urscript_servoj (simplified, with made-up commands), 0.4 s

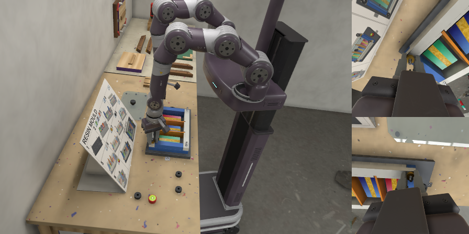R joints -8 53 27 109 1 -9 7, 343 -149 72, 1 0 -100, 0 -100 0, 19. L joints -13 57 22 95 1 6 -63, 410 108 73, 0 0 -100, -97 -26 0, 21. Torso joints 878. Base. Camera 582 977 922, -23 -75 -62, -97 21 11
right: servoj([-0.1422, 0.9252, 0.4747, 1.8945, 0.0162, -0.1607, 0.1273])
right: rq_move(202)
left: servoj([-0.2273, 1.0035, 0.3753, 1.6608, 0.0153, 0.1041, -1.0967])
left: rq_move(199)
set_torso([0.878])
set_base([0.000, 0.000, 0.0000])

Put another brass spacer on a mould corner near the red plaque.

right: servoj([-0.1411, 0.9218, 0.4743, 1.8972, 0.0147, -0.1588, 0.1273])
right: rq_move(227)
left: servoj([-0.2280, 1.0022, 0.3755, 1.6614, 0.0187, 0.1053, -1.0998])
left: rq_move(255)
